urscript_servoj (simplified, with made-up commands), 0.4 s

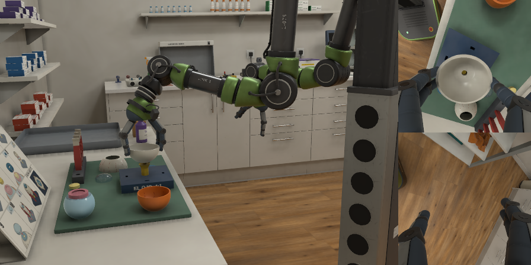R joints 0 7 88 0 -110 0, 538 -222 59, 42 0 -91, 91 0 42, 126, tips 0 -75 146, 12 74 147, -12 74 147. L joints 32 -5 110 -29 -76 -134, 394 474 124, 0 0 -100, 21 98 1, 85, tips 0 51 145, 12 -50 147, -12 -51 146. Torso joints 789. Base. Camera -560 1181 448, 69 -68 -23, -71 -71 -2
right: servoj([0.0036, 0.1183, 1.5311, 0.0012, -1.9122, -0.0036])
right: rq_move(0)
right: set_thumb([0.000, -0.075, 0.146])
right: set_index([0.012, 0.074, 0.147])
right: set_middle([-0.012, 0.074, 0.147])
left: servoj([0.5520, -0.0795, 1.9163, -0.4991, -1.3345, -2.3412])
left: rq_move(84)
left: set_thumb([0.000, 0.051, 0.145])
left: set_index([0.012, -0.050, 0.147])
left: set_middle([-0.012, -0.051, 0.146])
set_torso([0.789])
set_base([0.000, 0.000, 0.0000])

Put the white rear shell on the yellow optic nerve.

left: servoj([0.5523, -0.0818, 1.8994, -0.5016, -1.3177, -2.3320])
left: rq_move(114)
left: set_thumb([0.000, 0.037, 0.145])
left: set_index([0.012, -0.038, 0.147])
left: set_middle([-0.012, -0.039, 0.147])
set_base([0.000, 0.000, -0.0003])
